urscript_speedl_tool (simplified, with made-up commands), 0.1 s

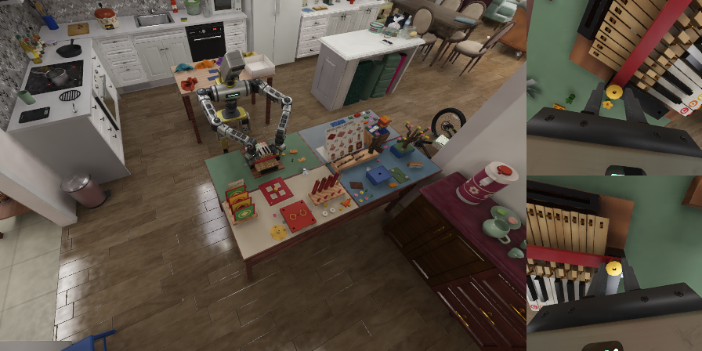R -53 1326 1120, 0 100 0, -68 0 -73, 25. L 154 1324 1216, 0 100 0, -71 0 71, 35. Base. Camera 1407, 2 80 60, 100 -3 0

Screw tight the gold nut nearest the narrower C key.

right: speedl(in_tool([0.000, 0.000, 0.000, 0.00, 0.00, 0.00]), a=5)
right: rq_move(174)
left: speedl(in_tool([0.000, 0.000, 0.000, 0.00, 0.00, 0.00]), a=5)
left: rq_move(166)
set_base([0.000, 0.000, 0.00])
